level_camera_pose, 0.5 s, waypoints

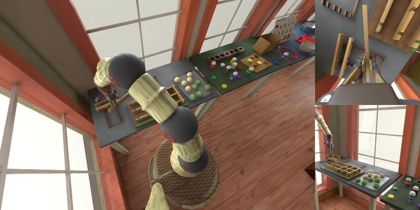R -331 806 467, 0 100 0, 77 0 -64, 9. Base. Camera 1726, 0 87 50, 100 -1 0
R417702367500600500577500436009 B500500500

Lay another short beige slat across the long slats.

R459703369500600500600500491000
